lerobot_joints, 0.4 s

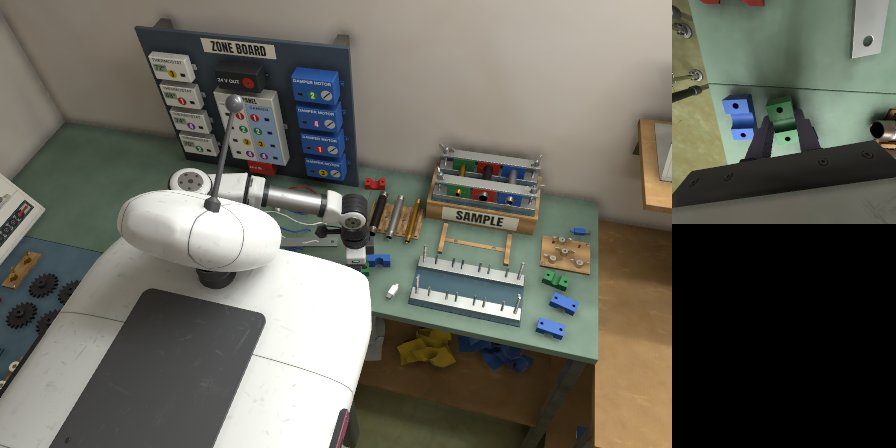R joints -54 105 101 132 85 72 -1, 590 -58 872, -1 0 -100, 96 28 -1, 30. Torso joints 639. Base. Camera -185 -329 2034, 60 24 -76, 29 -95 -8
{"j1.pos": -54.4, "j2.pos": 104.9, "j3.pos": 101.1, "j4.pos": 131.8, "j5.pos": 85.3, "j6.pos": 72.2, "j7.pos": -1.3, "grip.pos": 27, "t1.pos": 638.7, "forward.pos": 0.0, "left.pos": 0.0, "turn_left.pos": 0.0}

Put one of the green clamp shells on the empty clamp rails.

{"j1.pos": -52.0, "j2.pos": 109.1, "j3.pos": 90.7, "j4.pos": 131.1, "j5.pos": 75.2, "j6.pos": 77.3, "j7.pos": -1.2, "grip.pos": 0, "t1.pos": 639.3, "forward.pos": 0.0, "left.pos": 0.0, "turn_left.pos": 0.0}
